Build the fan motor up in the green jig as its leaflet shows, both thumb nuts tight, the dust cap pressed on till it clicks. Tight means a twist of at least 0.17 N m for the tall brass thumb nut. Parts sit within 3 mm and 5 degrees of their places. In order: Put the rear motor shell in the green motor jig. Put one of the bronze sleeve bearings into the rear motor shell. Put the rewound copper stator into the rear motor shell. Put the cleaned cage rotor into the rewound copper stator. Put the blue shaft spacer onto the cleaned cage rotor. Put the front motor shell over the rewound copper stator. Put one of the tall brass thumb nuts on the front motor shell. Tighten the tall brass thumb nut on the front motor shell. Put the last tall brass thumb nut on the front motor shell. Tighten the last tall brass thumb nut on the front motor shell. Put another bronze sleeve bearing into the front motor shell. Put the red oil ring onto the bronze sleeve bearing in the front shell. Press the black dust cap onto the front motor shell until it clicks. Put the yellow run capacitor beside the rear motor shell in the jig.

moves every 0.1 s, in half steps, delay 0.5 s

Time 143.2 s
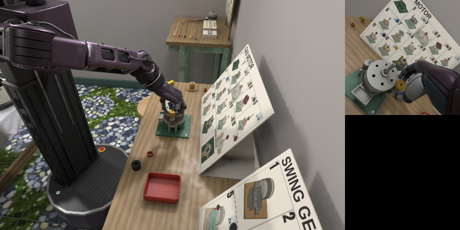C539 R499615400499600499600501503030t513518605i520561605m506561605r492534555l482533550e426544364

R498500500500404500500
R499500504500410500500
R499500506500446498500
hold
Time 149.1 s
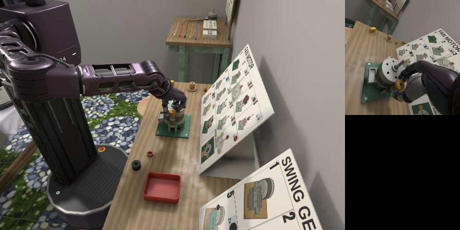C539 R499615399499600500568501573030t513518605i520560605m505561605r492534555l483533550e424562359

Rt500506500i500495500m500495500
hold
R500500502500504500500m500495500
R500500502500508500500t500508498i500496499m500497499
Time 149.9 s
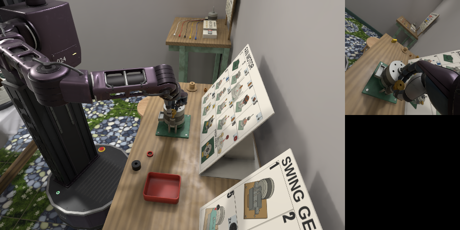C539 R499615400500600500537500593023t513521605i520557606m505557605r492534555l483533550e428566364

R499498504502590498500t502515495i499491497m500494498r500500498
R499498504502586498500m500493498r500500498l500500498
R499498504500588500500t503514496i498492498m500494498r500500498l500500498e505472507
R499498504500592500500t504513496i498493498m500495498r500500498
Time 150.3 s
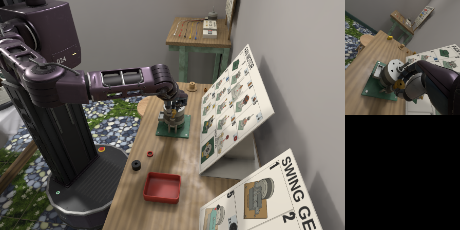C539 R499615400500600500547500588018t512525604i520555605m505554604r492534554l482533549e426565361

R499498504500602500500t504511497r500500498l500500498
R500498502500610498500t503510498i499495499m500496499r499501498e541494544
R501498504500614500500t503509498m500497499l500501499e556470570
R499500504500614500500t502509498l500501499e561442593
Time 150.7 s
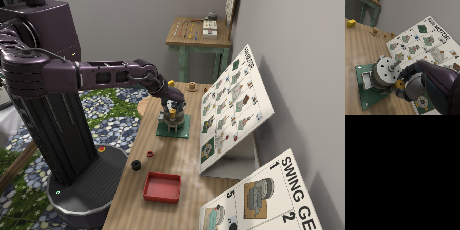C539 R499615400500600499593500538017t511525604i520554605m505554604r492534551l483533547e422555357

R500500502498618502500t502507499i499496499m500498500r500501499e562434616
R500498502498614502500t502505499i499497499m500499500l500501499e554444625
R500496502498582502500t502504499r500501500l500501500e535468592
R500498502498540500500t502503499i500498499m500501500r500500502l500500502
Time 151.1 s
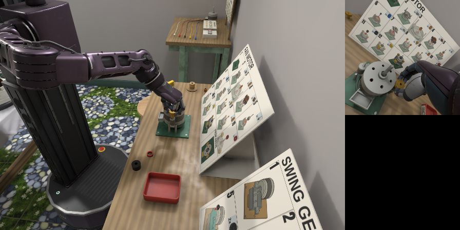C539 R499615400500600500596500471018t512524604i520555605m505554604r492534549l482533544e427554362

Rt502502500r500500503
R498498502t503504499m500499499l501499503
Rt503509498i499496499m500497499l501500501
R499498504500498500500t502506499i500498500m500498500
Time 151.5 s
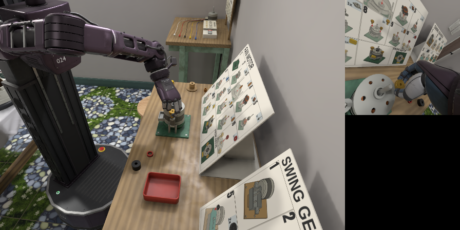C539 R499615400500600500548500412018t512524605i520555605m505555605r492535548l482534543e438542383

R500500502500492500500t500501500i500499500m500500501r500500499l500500499
R500500502500474500500t500497500i500501500m500503500l499500499
R500500500500436502500t500495500i500504500m500505500
R500500502500404502500t500495500i500504500m500505500e460494423
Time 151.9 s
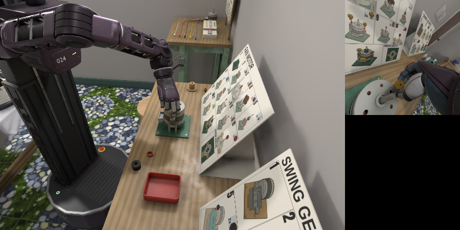C539 R499615400501600500532499405020t512523605i520555605m505555605r492535550l482534546e440541388

R498498502500388500500r500500501e448516400
R498498502502386500500r500500502l501499502
R498498502502384500500i500501500
R498498502500390500500i500501500r500500502l501499503
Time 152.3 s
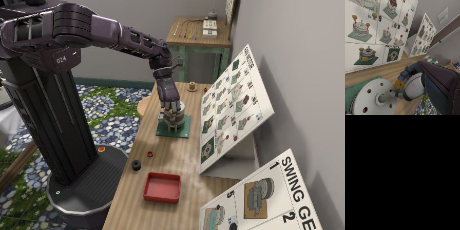C539 R499615400501600500539499408021t512522605i520555605m505555605r492535550l482534545e439540387

R498498502500406498500e469502464
R500500502500420500500r500500502
R502498502500426500500t500501500l500500502
R503498503502426500500r500500502e490572471
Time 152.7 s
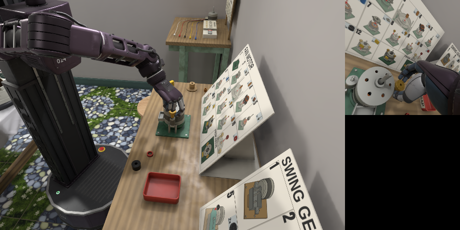C539 R499615400499600500590500456030t512518605i520559605m505560605r492535551l481534546e431542370

R502498502502424498500e492604472
R498500500500420500500r500499501
R498500500500408500500e520578519
R499500506500404500500r500499501
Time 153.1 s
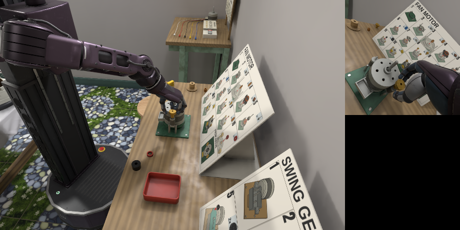C539 R498615400499600499597501522030t512517605i520560605m505560605r492535553l482533548e424543362

R499500506502436498500
R499498504500474498500
hold
hold
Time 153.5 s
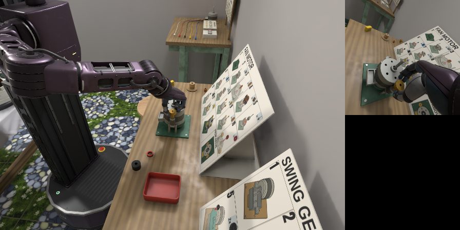C539 R499615400500600500578500563030t512518605i520560605m505560605r492535555l482533550e423559358

hold
hold
hold
R500500502
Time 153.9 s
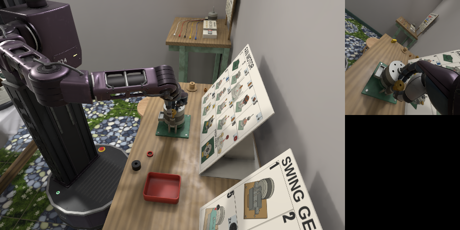C539 R499615400500600501537499593030t512518605i520560605m505560605r492534556l482533550e428567364

hold
hold
R500498502t500502500i500499500m500499500
R500498502498502500500t500506500i500495500m500495500
